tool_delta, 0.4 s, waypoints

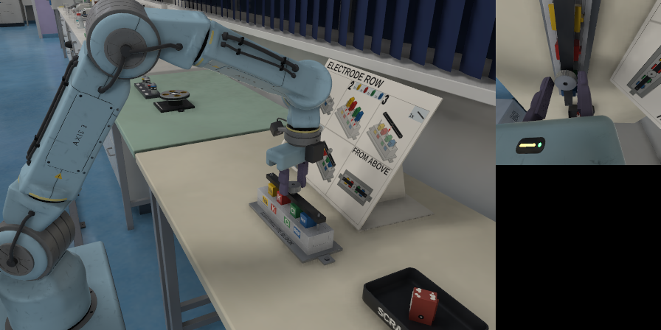R 102 386 741, -1 100 0, 75 1 66, 39. Base. Camera 484, 0 43 90, 100 1 0

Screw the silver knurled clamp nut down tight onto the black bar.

R514493500500500398499 B500500500
